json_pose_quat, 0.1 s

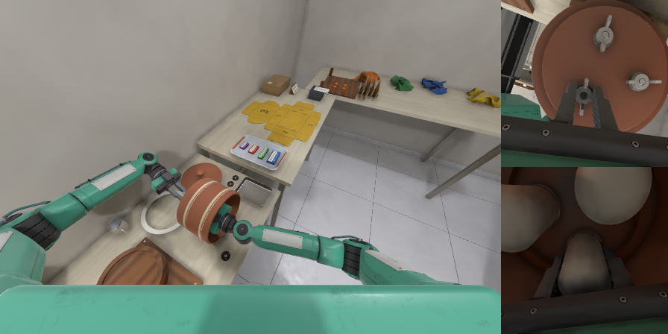R 464 206 168, 51 86 1, -78 47 -41, 49. L 508 280 168, -51 -75 -42, 86 -48 -18, 21. Base. Head 0 48. Camera 134 3 768, 67 0 -75, 0 -100 0
{"right": {"position": [0.464, 0.206, 0.168], "rotation": [0.676, -0.470, 0.526, 0.215], "gripper": 0.049}, "left": {"position": [0.508, 0.280, 0.168], "rotation": [0.205, 0.701, 0.467, -0.498], "gripper": 0.021}, "base": [0.000, 0.000, 0.000], "head": [0.000, 0.838]}

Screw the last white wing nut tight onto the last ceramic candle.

{"right": {"gripper": 0.039}, "left": {"position": [0.508, 0.279, 0.167], "rotation": [0.239, 0.715, 0.446, -0.482], "gripper": 0.000}}
